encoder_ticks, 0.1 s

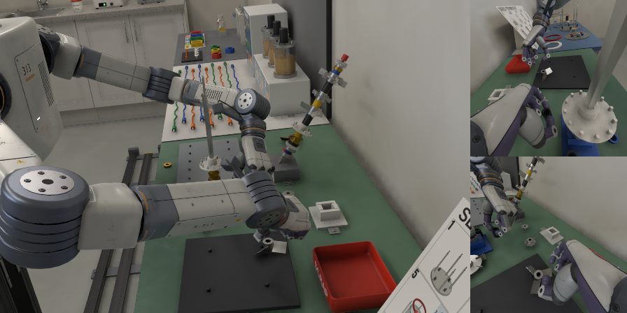R joints 73 54 -93 84 117 -37 -12, 583 -203 63, -23 39 -89, 86 52 1, 14, tips 18 26 107, 18 67 108, 6 43 74, -10 40 66, -21 39 59. L joints 59 23 -68 73 99 -66 -24, 531 -8 51, -42 -16 -89, -37 93 0, 6, tips 18 -31 106, 18 -62 108, 6 -44 64, -9 -41 57, -22 -41 52. Torso joints 653. Camera 491 -976 612, 3 90 -43, 99 -8 -9
2877,2662,990,3008,3379,1627,1909,14,18,26,107,18,67,108,6,43,74,-10,40,66,-21,39,59,2714,2306,1275,2877,3174,1302,1779,6,18,-31,106,18,-62,108,6,-44,64,-9,-41,57,-22,-41,52,653

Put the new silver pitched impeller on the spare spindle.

2876,2662,991,3007,3379,1627,1909,14,18,26,107,18,67,108,6,43,73,-10,41,66,-21,39,59,2760,2327,1277,2904,3190,1292,1835,0,18,-36,104,19,-55,105,6,-45,63,-10,-42,56,-22,-42,51,654
